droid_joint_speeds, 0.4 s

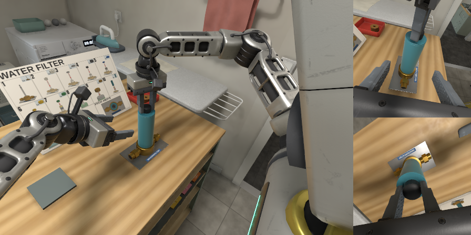R joints 119 38 -114 87 -67 86 63, 490 -208 213, 0 0 -100, 33 94 0, 31. L joints 95 21 -101 78 -30 42 -67, 498 -94 202, -6 -87 -50, -100 7 0, 80. Torso joints 429. Base. Camera 171 179 584, 36 -69 -63, -83 -54 13

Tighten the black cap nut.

[0.16, -0.06, -0.24, 0.00, 0.15, -0.13, 2.17, 1.00, 0.00, 0.00, 0.00, 0.00, 0.00, 0.00, 0.00, 0.27, 0.000, 0.000, 0.000, 0.000]
